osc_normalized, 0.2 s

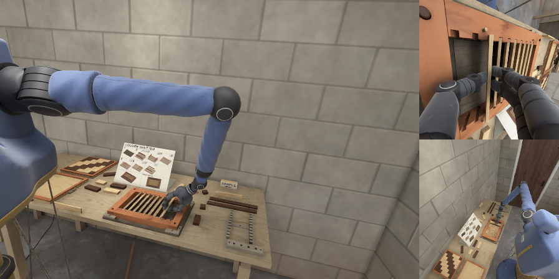R 330 -620 66, 23 63 -75, 28 69 66, 1, tips 0 -13 176, 15 11 178, -15 11 178. Base. Camera -637 -641 790, 94 -18 -29, -16 -98 9

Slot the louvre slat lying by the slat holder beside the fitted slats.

[0.000, 0.000, 0.000, 0.000, 0.000, 0.000, 1.00, 0.000, -0.098, 0.051, 0.000, 0.077, 0.036, 0.000, 0.068, 0.033, 0.000, 0.000, 0.000]
